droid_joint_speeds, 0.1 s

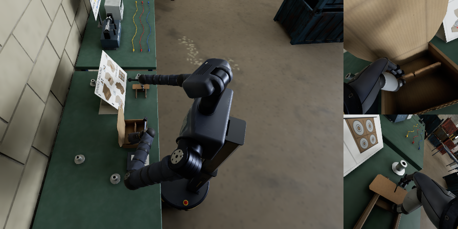R joints 30 34 -34 57 7 -68 87, 573 -476 20, 0 1 -100, 36 -93 -1, 60, tips 14 8 125, 24 84 126, 6 83 125, -10 40 66, -22 39 60. L joints 42 19 -95 98 1 -83 123, 438 4 44, 12 -22 -97, -90 -43 -1, 0, tips 15 -40 124, 24 -53 125, 6 -54 125, -10 -43 56, -22 -41 51. Torso joints 924. Base. Camera 98 477 1284, 10 -51 -85, -95 -30 7

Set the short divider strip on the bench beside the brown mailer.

[0.00, 0.00, 0.00, -0.01, 0.00, 0.01, 0.00, 0.46, 0.000, -0.016, 0.000, 0.000, -0.016, 0.000, 0.000, -0.022, 0.000, 0.000, 0.000, 0.000, 0.000, 0.000, 0.000, 0.00, -0.01, 0.00, 0.00, 0.00, 0.00, 0.00, 1.00, 0.000, 0.027, 0.006, 0.001, -0.021, 0.005, 0.001, -0.017, 0.006, 0.000, 0.000, 0.000, 0.000, 0.000, 0.000, 0.000, 0.000, 0.000, 0.00]
